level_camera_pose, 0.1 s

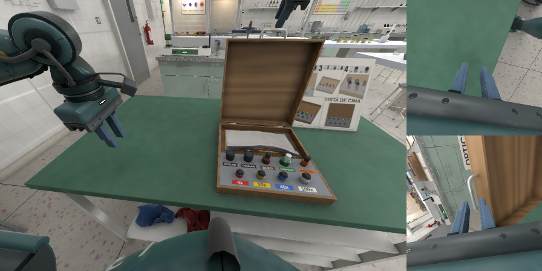R 231 -7 536, 8 71 70, -7 70 -71, 19. L -225 228 262, 0 100 9, -12 9 -99, 24. Base. Head 6 40. Camera 1182, 0 64 76, 100 0 0
R558498384508571570493570429019 L444557315500600509488509401024 B500500500 E500500

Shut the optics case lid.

R558499385508571570493570429019
